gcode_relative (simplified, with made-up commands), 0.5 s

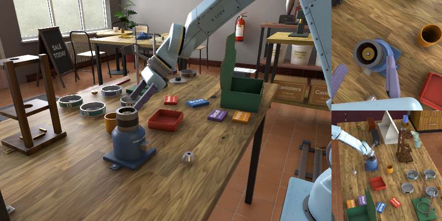R 597 59 169, 48 48 -73, 70 -71 0, 72. Camera 181 581 401, 48 -79 -39, -86 -52 -1

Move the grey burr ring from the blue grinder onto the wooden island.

G91 G1 X-4.3 Y1.1 Z-2.3 A-0.1 B0.4 C0.4 S72.0
